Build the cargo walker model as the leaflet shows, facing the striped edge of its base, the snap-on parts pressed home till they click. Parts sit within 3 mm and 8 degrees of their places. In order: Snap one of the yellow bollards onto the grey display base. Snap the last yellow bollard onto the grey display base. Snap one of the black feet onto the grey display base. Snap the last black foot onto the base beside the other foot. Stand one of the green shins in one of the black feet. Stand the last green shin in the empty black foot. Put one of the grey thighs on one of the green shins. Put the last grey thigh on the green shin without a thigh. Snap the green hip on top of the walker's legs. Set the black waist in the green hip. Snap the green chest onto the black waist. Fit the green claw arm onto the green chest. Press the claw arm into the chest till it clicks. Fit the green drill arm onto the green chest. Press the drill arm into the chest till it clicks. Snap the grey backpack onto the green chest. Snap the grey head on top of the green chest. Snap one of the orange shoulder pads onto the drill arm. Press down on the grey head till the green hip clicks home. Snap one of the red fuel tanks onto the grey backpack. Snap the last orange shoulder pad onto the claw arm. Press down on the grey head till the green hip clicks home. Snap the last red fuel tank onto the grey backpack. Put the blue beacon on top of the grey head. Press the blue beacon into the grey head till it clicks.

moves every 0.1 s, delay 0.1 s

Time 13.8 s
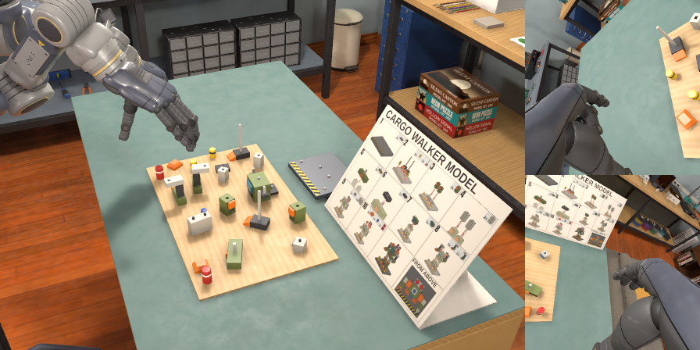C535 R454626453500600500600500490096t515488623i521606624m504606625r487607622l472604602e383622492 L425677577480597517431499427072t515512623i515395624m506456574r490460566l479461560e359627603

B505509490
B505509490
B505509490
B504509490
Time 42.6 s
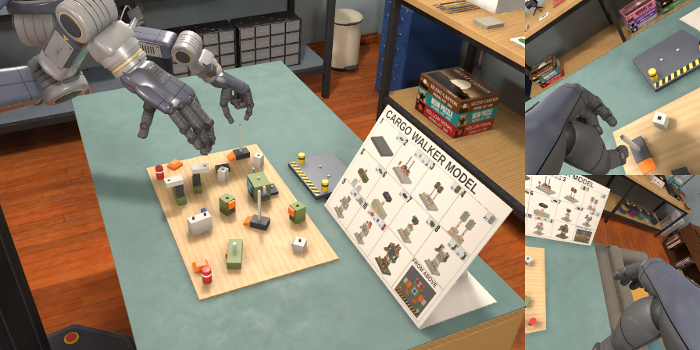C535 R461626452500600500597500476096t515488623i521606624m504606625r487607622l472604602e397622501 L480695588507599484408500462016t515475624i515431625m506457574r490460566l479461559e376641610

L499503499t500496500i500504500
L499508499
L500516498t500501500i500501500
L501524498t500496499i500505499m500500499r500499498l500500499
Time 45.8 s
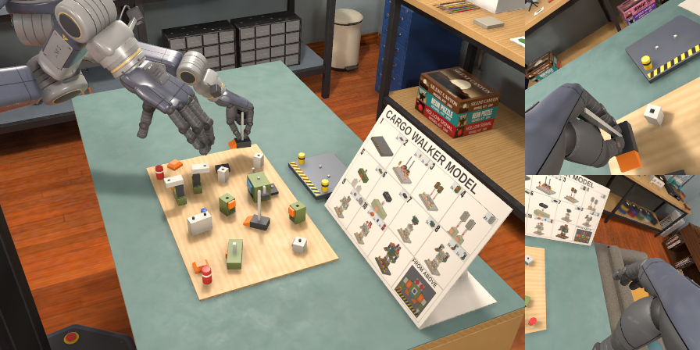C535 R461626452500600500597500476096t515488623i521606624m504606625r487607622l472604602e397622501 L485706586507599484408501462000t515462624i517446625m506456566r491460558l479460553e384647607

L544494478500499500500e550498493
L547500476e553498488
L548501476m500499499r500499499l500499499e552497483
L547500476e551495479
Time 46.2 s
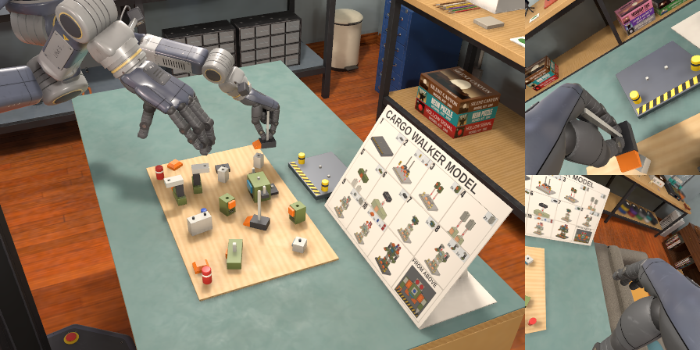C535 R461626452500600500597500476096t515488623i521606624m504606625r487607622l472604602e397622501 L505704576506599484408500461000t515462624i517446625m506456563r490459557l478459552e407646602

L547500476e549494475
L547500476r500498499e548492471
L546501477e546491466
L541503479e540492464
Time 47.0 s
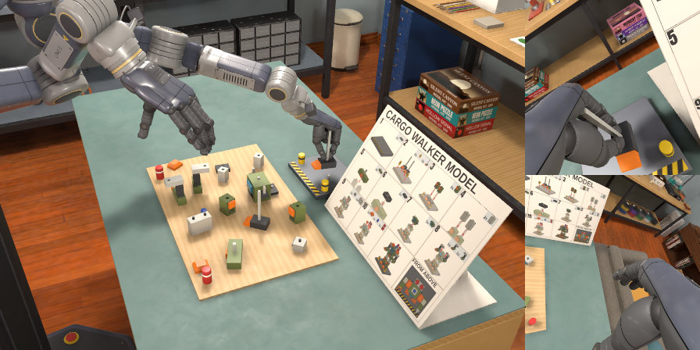C535 R461626452500600500597500476096t515488623i521606624m504606625r487607622l472604602e397622501 L540709559506599484408499461000t515462624i517446625m506455563r490457556l478458551e438642577

L499509500500499499500
hold
L498500500
hold
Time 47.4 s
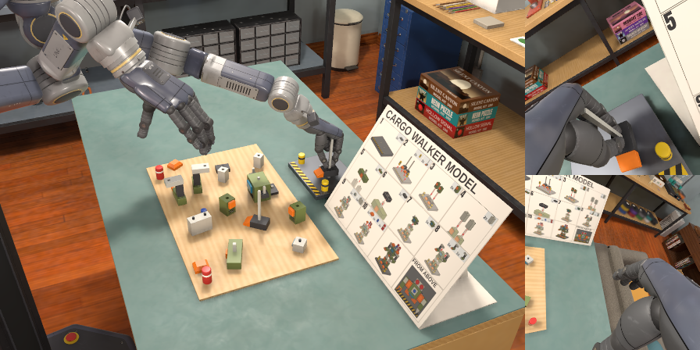C535 R461626452500600500597500476096t515488623i521606624m504606625r487607622l472604602e397622501 L541713559507598484408500460000t515462624i517446625m506455563r490457556l478458551e438643575

hold
L498499500501498500500
L498499499502496499500
L498499498504492499500
L498499498504490498500
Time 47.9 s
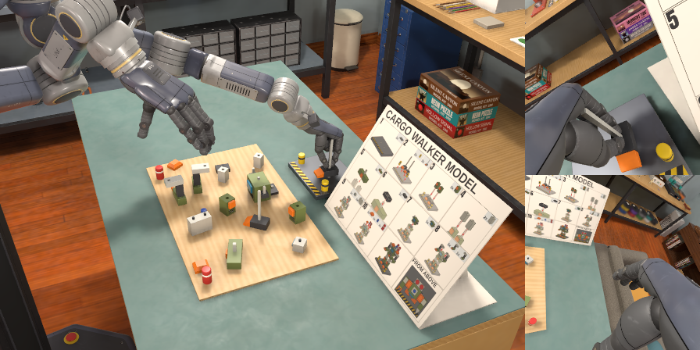C535 R461626452500600500597500476096t515488623i521606624m504606625r487607622l472604602e397622501 L541713559508599487410502456000t515462624i517446625m506455563r490457556l478458551e439643575

L499499498503493498500t503490497
hold
hold
hold
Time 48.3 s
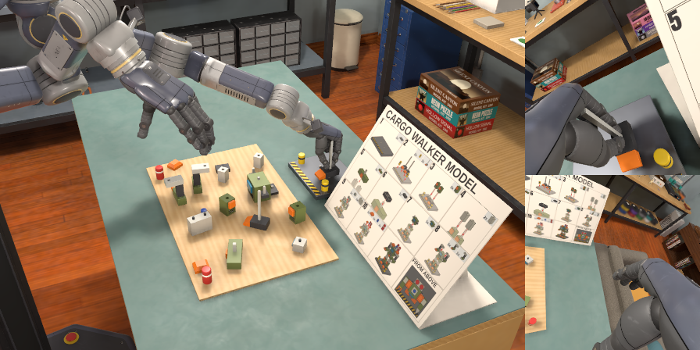C535 R461626452500600500597500476096t515488623i521606624m504606625r487607622l472604602e397622501 L541713559511599491414505449000t516462624i517446625m506455563r490457556l478458551e439643573

hold
L498500499500502500500
L498501499500504501500
L498501500
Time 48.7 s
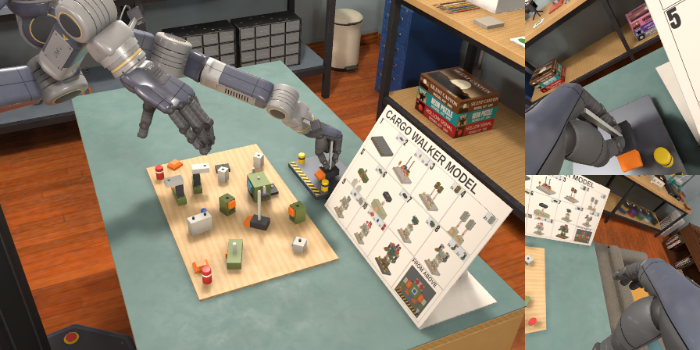C535 R461626452500600500597500476096t515488623i521606624m504606625r487607622l472604602e397622501 L541714559510599491413504451000t516462624i517446625m506455563r490457556l478458551e439643574

L499501499
L498502499
L498502499
L498502500
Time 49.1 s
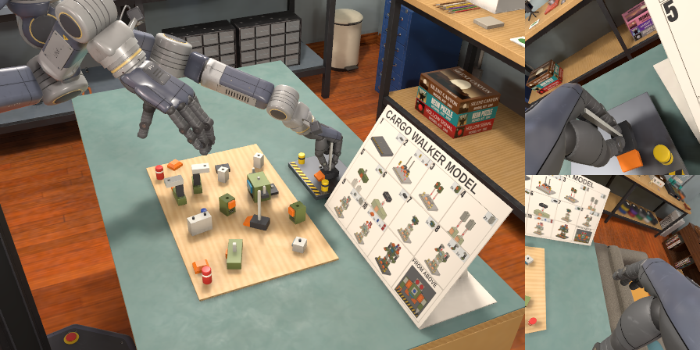C535 R461626452500600500597500476096t515488623i521606624m504606625r487607622l472604602e397622501 L541715559510599490413504452000t516462624i517446625m506455563r490457556l478458551e439643573

hold
L498500499
hold
hold
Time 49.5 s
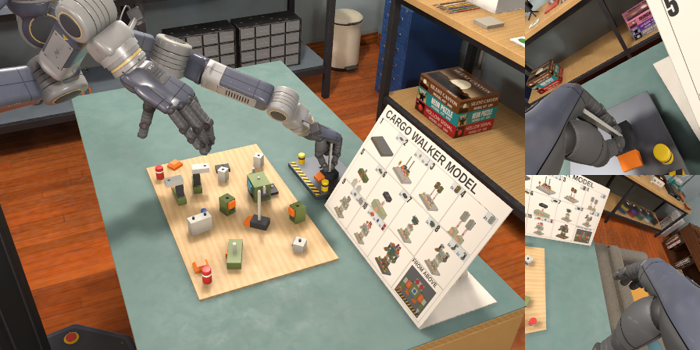C535 R461626452500600500597500476096t515488623i521606624m504606625r487607622l472604602e397622501 L541716559510599490413504452000t516462624i517446625m506455563r490457556l478458551e439643573

hold
L498500499500501500500
L498504499
L498507499500501500500
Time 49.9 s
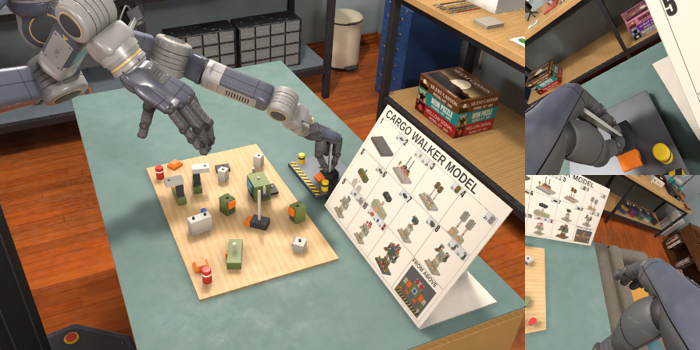C535 R461626452500600500597500476096t515488623i521606624m504606625r487607622l472604602e397622501 L541716559510599490412504453000t516462624i517446625m506455563r490457556l478458551e439644572

L498509499500501500500
L499510500
L499512500
L498512500t500490497
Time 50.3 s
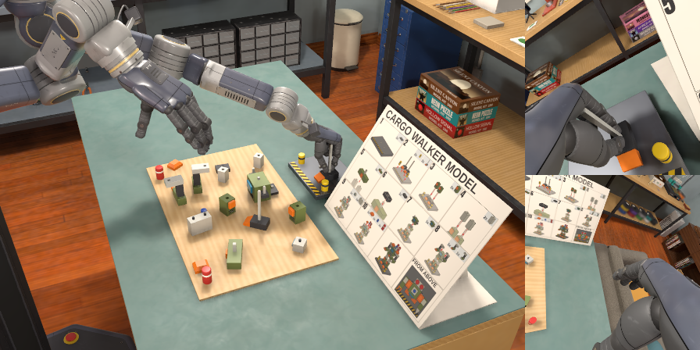C535 R460626452500600500597500476096t515488623i521606624m504606625r487607622l472604602e397622501 L541717559510599490412504454000t515462624i517446625m506455563r490457556l478458551e440644571

hold
hold
L498513501
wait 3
L497507500500500500500t501495499i501506498
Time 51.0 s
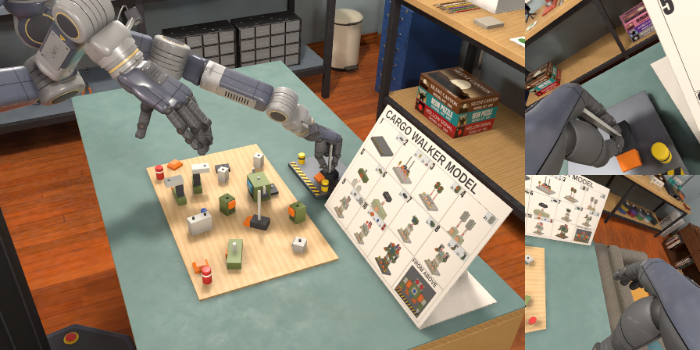C535 R460626452500600500597500476096t515488623i521606624m504606625r487607622l472604602e397622501 L541717558510599490412504453000t515462624i517446626m506455563r490457556l478458551e440644571

L496503500t501500500i500501500
L496502500t500502500i500499500
L496501500t500504500i500498500
L496498500t500505500i500496499
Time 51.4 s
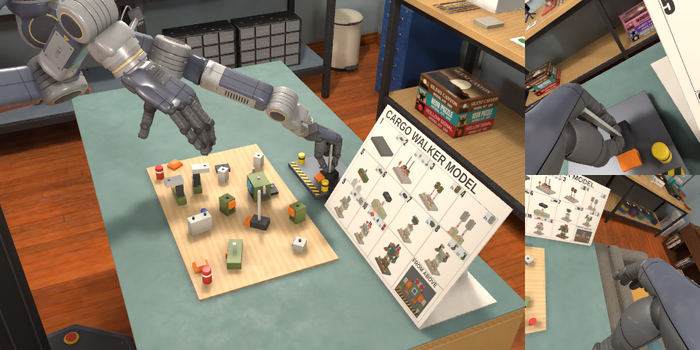C535 R461626452500600500597500476096t515488623i521606624m504606625r487607622l472604602e397622501 L541717559510599490411504454000t515462623i517444626m506455563r490457556l478458551e439644573

L497491500t500509500i499491499m500500502r500501502l500501501
L498477499t500507501i498491499m500503504r500504503l501503503
L498464499t500504501m500500505r500501505l500501504
L498458500i499498501m500500504r500501504l500501503e500484514
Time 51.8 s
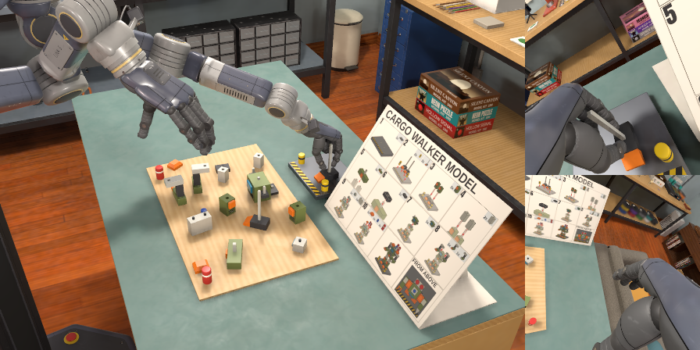C535 R461626452500600500597500476096t515488623i521606624m504606625r487607622l472604602e397622501 L540710559510599490412504453009t515471624i515435625m506457566r490459558l478460553e438642577

L497455498500501500500m500499507r500500507l500499504e502482513
L493457493499504500500i500502500r500501505l501501505e498485514
L486462486499507500500m500500505r500500504e494489516
L475475476498512500500e489497517
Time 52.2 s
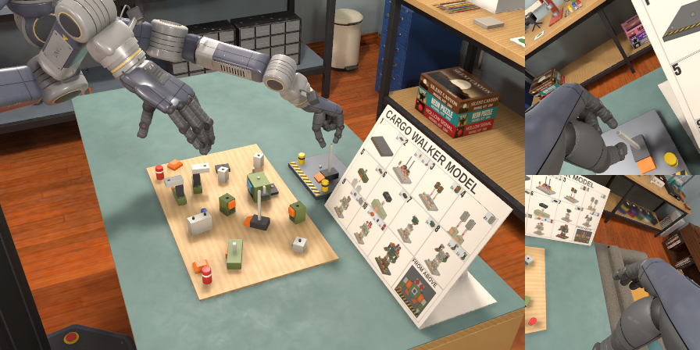C535 R461626452500600500597500476096t515488623i521606624m504606625r487607622l472604602e397622501 L538691557510599489410504457010t515471625i515435626m507456573r490460565l479461558e436635585

L466488468497517500500e484504517
L461500463497520501500e482510514
L460508460497521501500e483513510
L459511458496521501500e484513508
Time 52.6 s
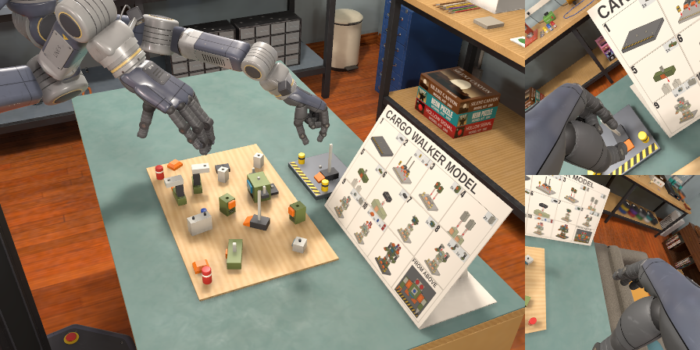C535 R461626452500600500597500476096t515488623i521606624m504606625r487607622l472604602e397622501 L523687542506598483402503482010t515471625i515435625m507456574r490460566l479461559e428639592

L459511458496521501500e486511506
L460511459497521502500
L461510460497521502500
L464509464497519502500
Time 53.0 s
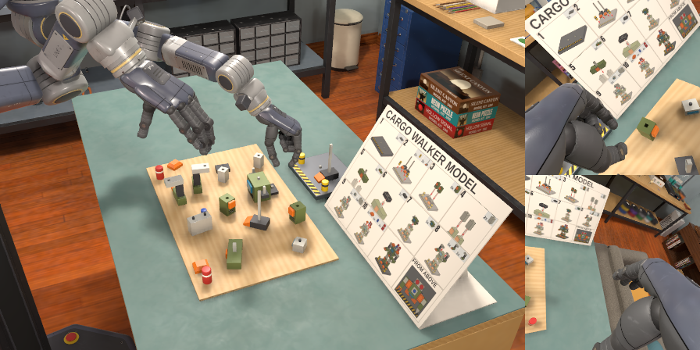C535 R461626452500600500597500476096t515488623i521606624m504606625r487607622l472604602e397622501 L506692524498598478401501514010t515471625i515435625m507456574r490460566l479461559e422644594

L471507470497515502500e499503499
L481504481498509501500
L490501491499505500500
hold
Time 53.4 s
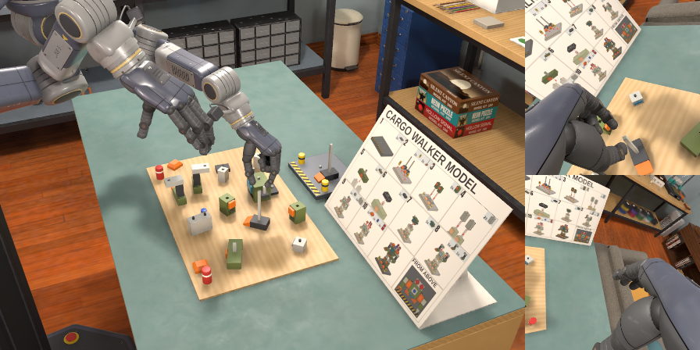C535 R461626452500600500597500476096t515488623i521606624m504606625r487607622l472604602e397622501 L495695513492597476406500533010t515471625i515435625m507456574r490460566l479461559e422645594

L498500499
hold
hold
L500503499t500499500
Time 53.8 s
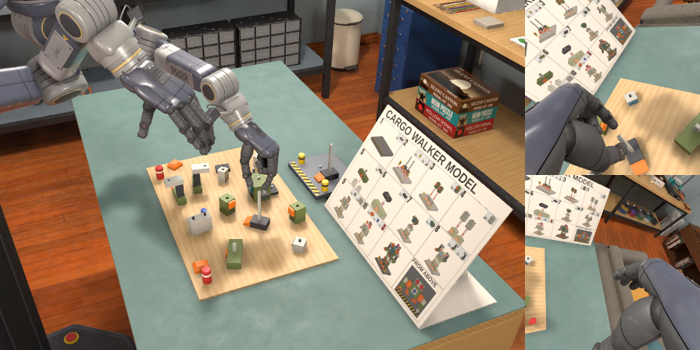C535 R461626452500600500597500476096t515488623i521606624m504606625r487607622l472604602e397622501 L494695513491597475406500534010t515471625i515435625m507456574r490460566l479461559e421645594

L500508499t500495499i500504499m500500499
L500516499t500499500i500501500m499500500
L501524499t500496499i500503499
L500529499t500502500i500499500m500500501
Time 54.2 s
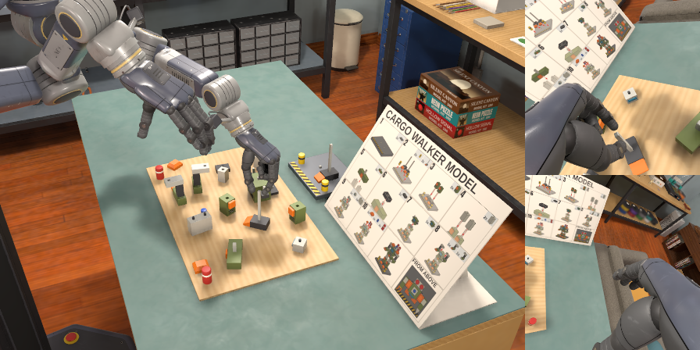C535 R461626452500600500597500476096t515488623i521606624m504606625r487607622l472604602e397622501 L495703513491597475406500534006t515468624i515437625m506456574r490460566l479461559e421649592

L500530499e499509493
L499529499i500499501
L499526499
L499518499
